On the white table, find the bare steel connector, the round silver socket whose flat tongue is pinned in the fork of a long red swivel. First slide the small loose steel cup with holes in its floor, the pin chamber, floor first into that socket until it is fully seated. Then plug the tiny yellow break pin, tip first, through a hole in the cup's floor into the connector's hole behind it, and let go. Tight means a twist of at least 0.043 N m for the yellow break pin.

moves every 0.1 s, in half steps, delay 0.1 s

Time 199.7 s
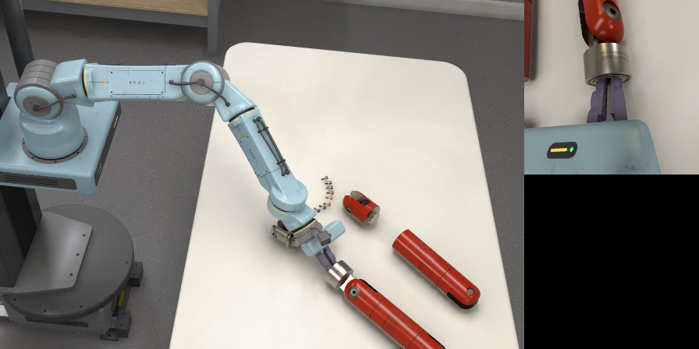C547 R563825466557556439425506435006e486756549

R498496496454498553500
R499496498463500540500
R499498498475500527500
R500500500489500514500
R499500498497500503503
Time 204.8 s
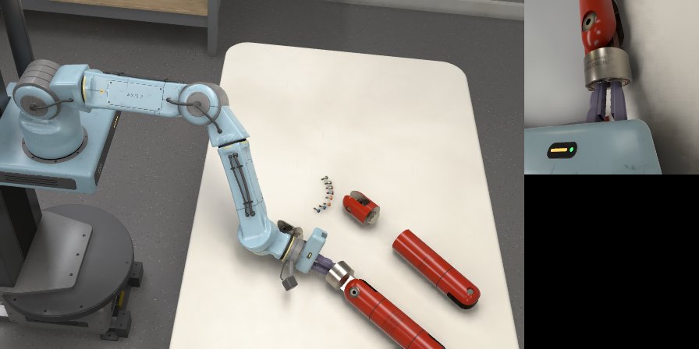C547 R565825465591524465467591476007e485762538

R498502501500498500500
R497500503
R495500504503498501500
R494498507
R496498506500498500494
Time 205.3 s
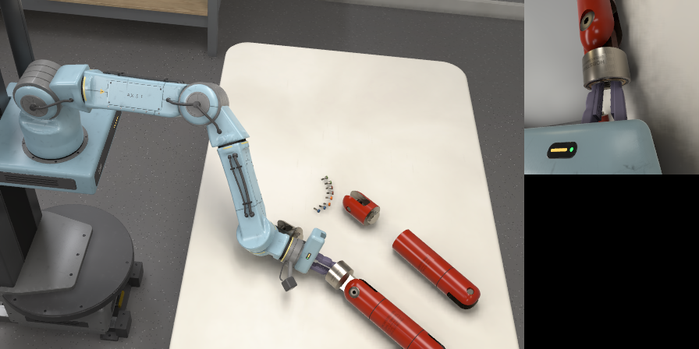C547 R565825465591524466467591476012e485762538

R496496506499496503494
R497498503493498510500
R498500501475498528506
R499502503456496550500
R497500499447498563500
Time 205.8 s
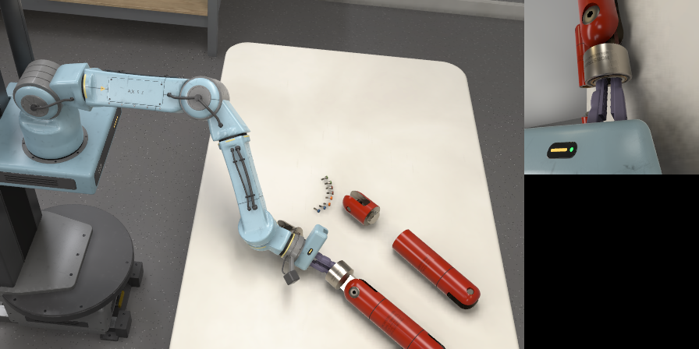C547 R564825466589531466458585467006e485760541

R497500497444498566500e503492547
R497498497443498564500e499480522
R497498497446498561500e494468501
R497498499448498560500
R497498497451498557500
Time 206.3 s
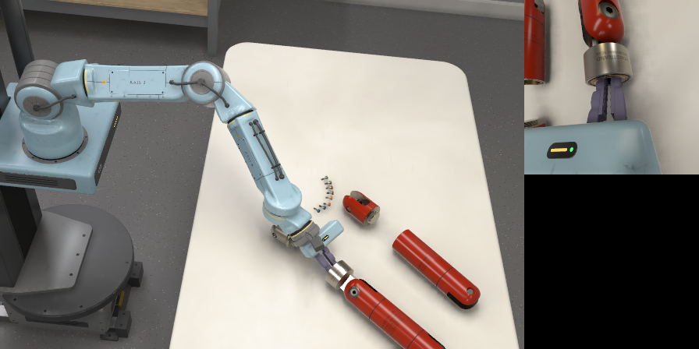C547 R564825466560555443425515435006e486757550

R498496496452498554500
R498496496455498551500
R499496498463500540500
R500500500475500528500
R499500498487500515500
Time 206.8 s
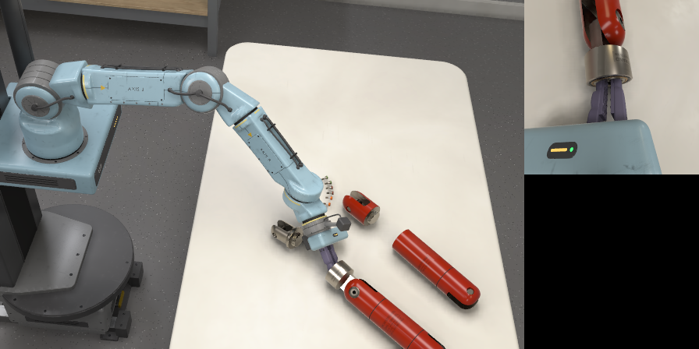C547 R564824465537550422433455440006e485757545

R498500496495500504503
hold
R499498498500500500500
R501500497
R502500495499500498500
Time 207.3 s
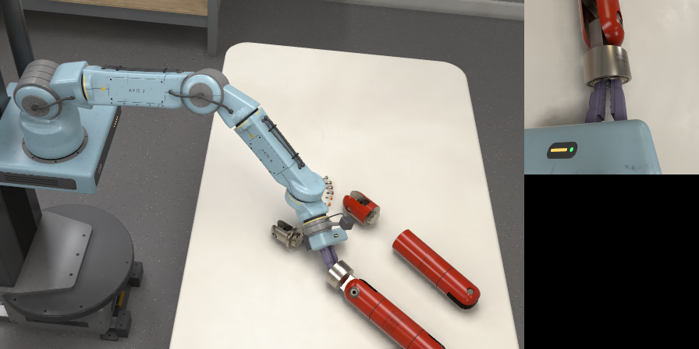C547 R563824465535548420436450442008e486759545

R504500494500498496500
R505502491503498492500
R506502493510500487500
R504502494516502482500
R504502494517500479500
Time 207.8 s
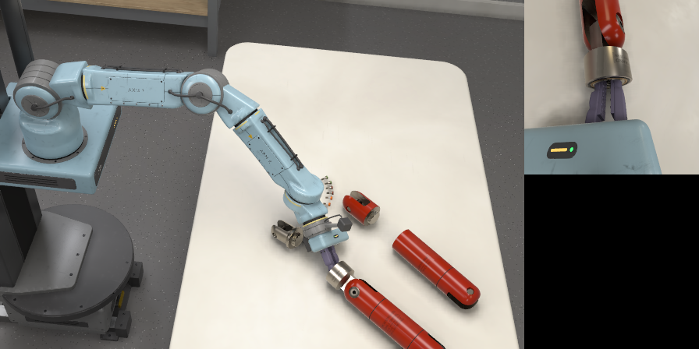C547 R564824464539549422432458439008e486759545

R504502494517500479500
R502502495515500485500
R502504495512500488500
R502502495507502490500
R502502495504502494500
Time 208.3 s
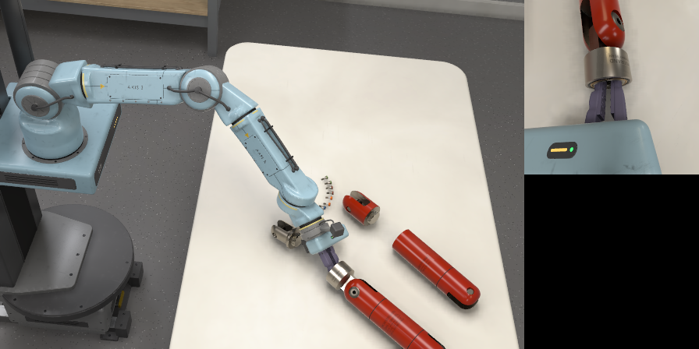C547 R564824464546553429428476435008e485756545

R502502495503500497500
hold
hold
R503502497508500492500
R503502497514500483500
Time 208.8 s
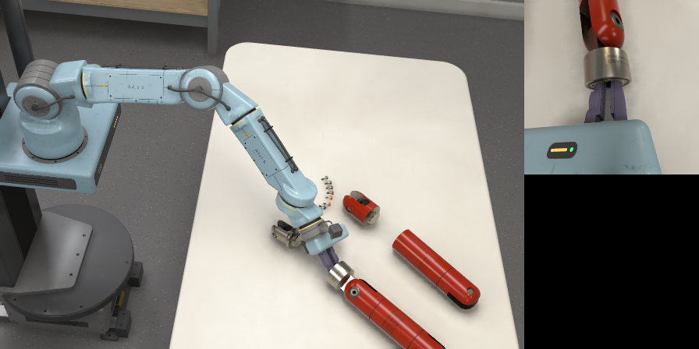C547 R564824464548553430426480435008e485756546

R503502497519502479500
R503504497519502479500
R503502497514500483500
R504502498509500490500
hold
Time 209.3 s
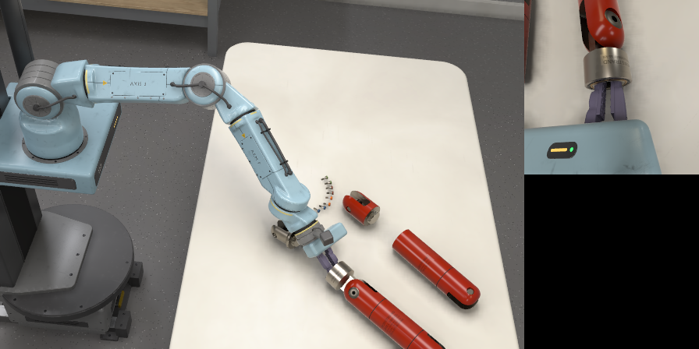C547 R564825464556554437425502434008e486759550

hold
hold
hold
R501500497502500499495
hold
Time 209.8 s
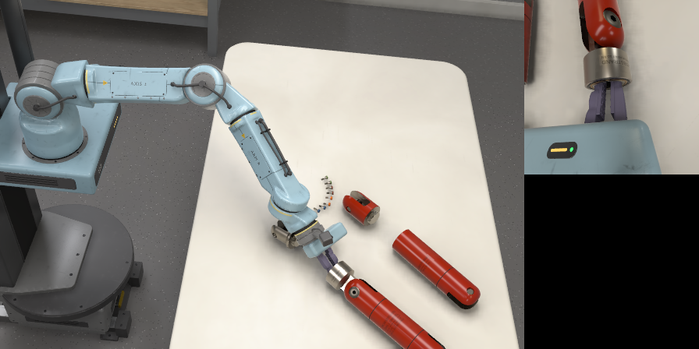C547 R564825464557554437425503434008e486759550

R502502499
hold
R502502499501502497500
R502502499511502486500
R502504499525502473500e502510499
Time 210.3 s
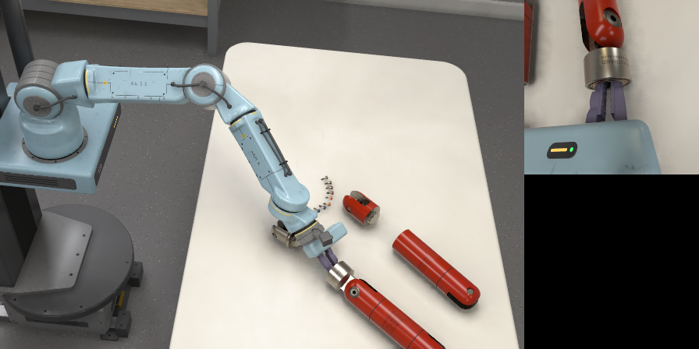C547 R565825464557553438424506435007e486760550

R503504501539502459500
R504504500548502446500
R505504502552502440504
R504502500553504437500
R504502500551504442500
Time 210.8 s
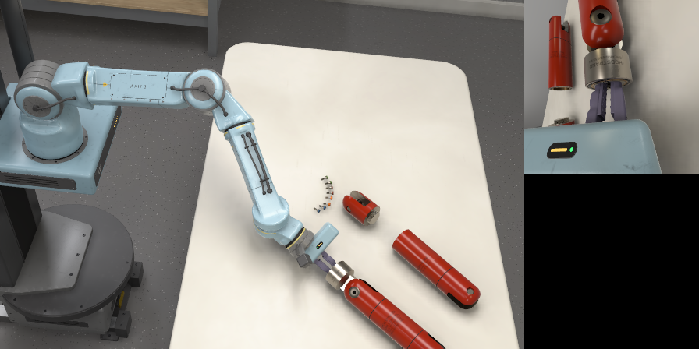C547 R565825465579543457439562450007e486761548

R506500499544502452500
R506500499532500464500
R504500498522502475500
R504500498512502488500
R504500498507500495500
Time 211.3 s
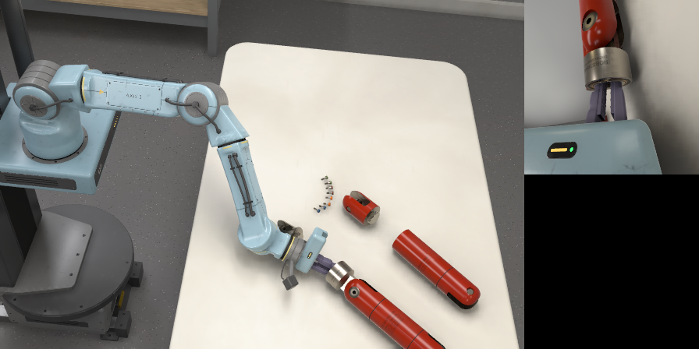C547 R565825465591524465466591475007e484761537

hold
hold
R502500499500500500510
R500500500
R498500501502498499500
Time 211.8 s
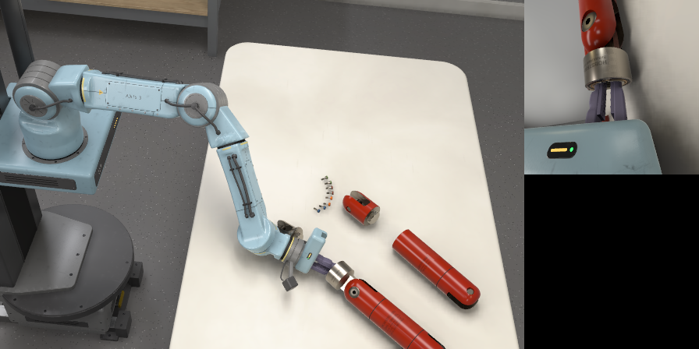C547 R565825465591524466467591476008e484761536

R495500504503496501500
R496498506501494502500
R497498508501494502494
R497496508503494501494
hold
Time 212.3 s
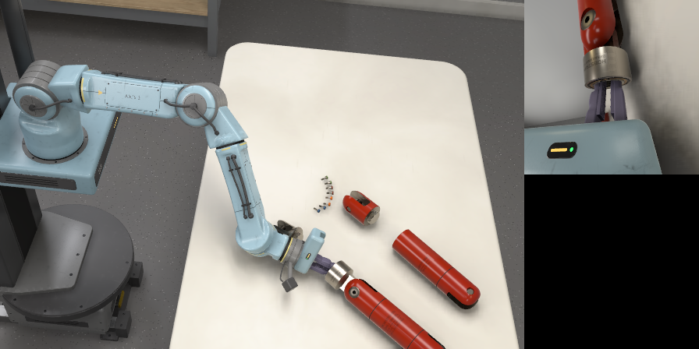C547 R565825466592525469467591476008e484760535

R496498506498496505500
R496500506493496510500
R497502503488498516506
R498502501483498525500
R499500503484498523500
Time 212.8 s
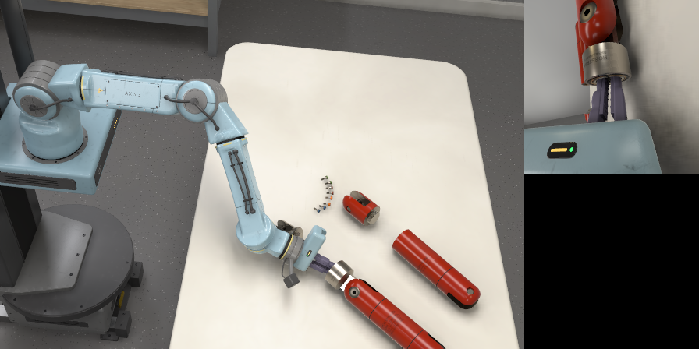C547 R564825467590533470458585469005e484758537

hold
hold
hold
R498500501493498510500
R498500501486498517500
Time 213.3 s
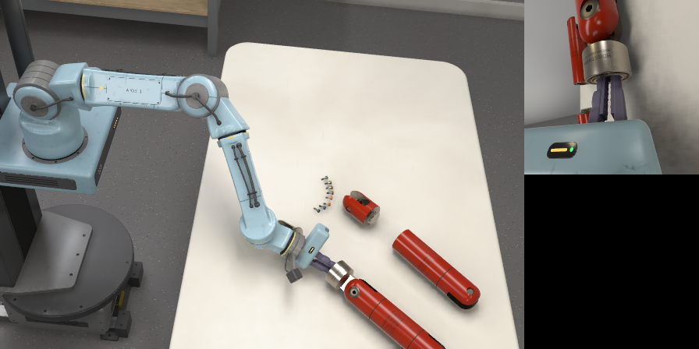C547 R564825467587538469452580463005e484758540

R498498501482498523500
R496500502479496527500
R496498502480496529500
R496500502480498529500
R496500502477498528500
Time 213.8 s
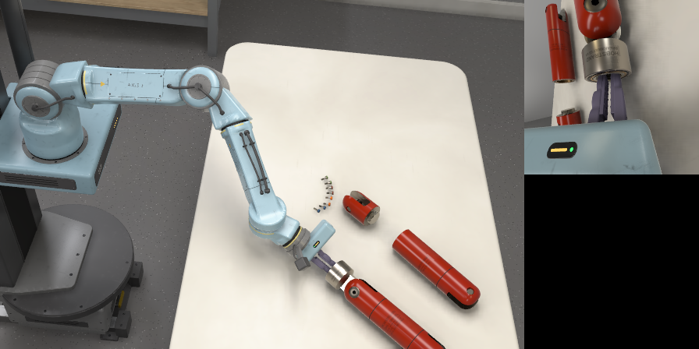C547 R563825467577552463437558449005e485756545

R496500502479498527500
R496500502481496526500
R496498502485496524500
R496500502487498521500
R495498502489500520500
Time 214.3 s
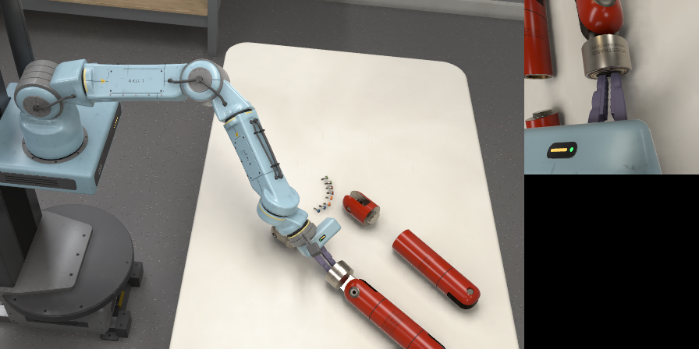C547 R562825468564562455427531439005e485755548

R496498506489500520500
R495496504489498520500
R495500504491498519500
R495498504491498519515
R493492505489498520500
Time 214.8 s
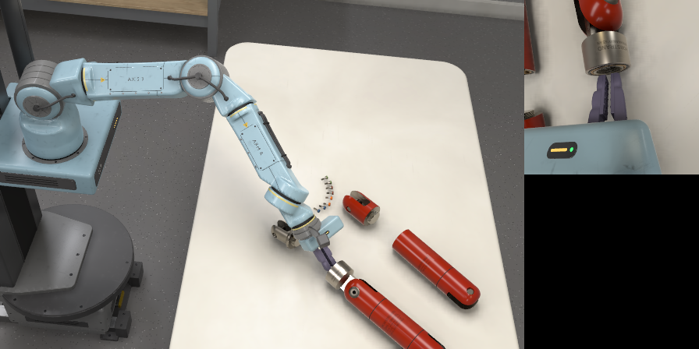C547 R561824469553568450424511436005e485753550

R492480506487500515500
R489452509486500502500
R485428515485500491500
R482438519488500488500e485440531
R482470519490500491500e489464529
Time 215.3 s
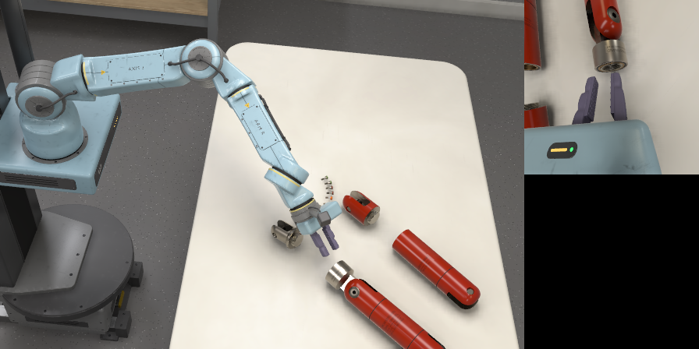C547 R558812472551563442424500435020e485749559

R484484518491500495500e495488537
R482484519493500494500
R482484519492500492500
R477486523490502491500e504548579
R470484535486502489500e502574600
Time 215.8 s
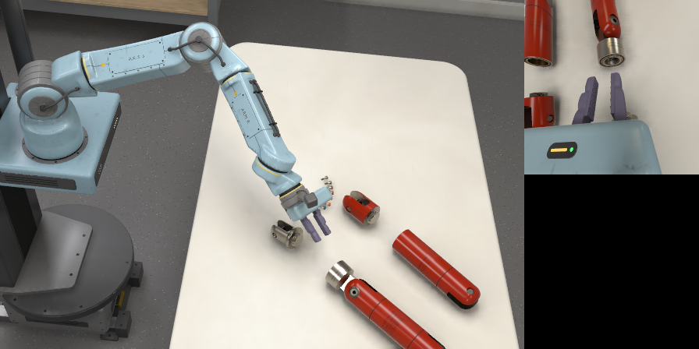C547 R554807476554556438425500434020e483746571

R465482544483500486500e494580605
R469484538485500487500e490564581
R478490525491500491500e490544552
R490496513
R497500503497500499500
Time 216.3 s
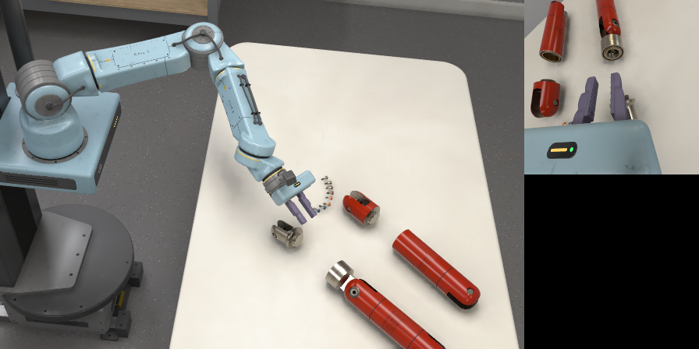C547 R546803486560542432425500434020e482763593

hold
hold
hold
hold
hold
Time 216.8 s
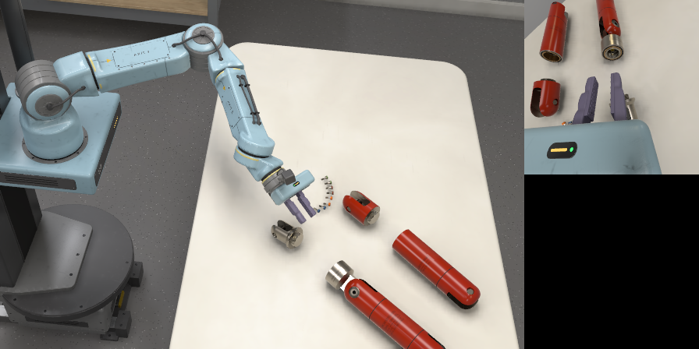C547 R545803486560541431425500434020e482765594

hold
hold
hold
hold
hold
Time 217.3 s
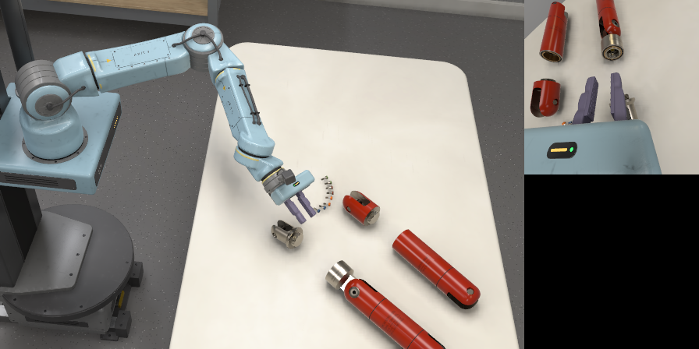C547 R545803486560541431425500434020e482765594

done
